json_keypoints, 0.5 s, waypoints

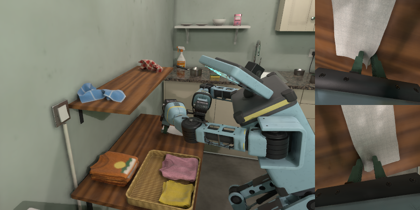R 406 -160 818, 14 -20 -97, 0 -98 20, 26. L 594 -156 818, 19 -22 -96, 3 98 -22, 21. Base. Camera 321 1062 1491, 24 -90 -37, -97 -26 -1
{"right": {"points": [388.7, -135.7, 934.0, 405.6, -137.1, 813.0, 405.6, -182.6, 822.4]}, "left": {"points": [571.9, -129.3, 932.7, 595.1, -135.6, 813.3, 593.8, -175.9, 822.4]}, "base": [0.0, 0.0, 0.000]}

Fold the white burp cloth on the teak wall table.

{"right": {"points": [388.1, -139.6, 931.5, 405.3, -147.1, 811.3, 405.1, -185.2, 820.0]}, "left": {"points": [572.5, -130.0, 929.9, 596.1, -143.3, 811.8, 594.8, -175.9, 820.0]}, "base": [0.0, -0.4, 0.000]}
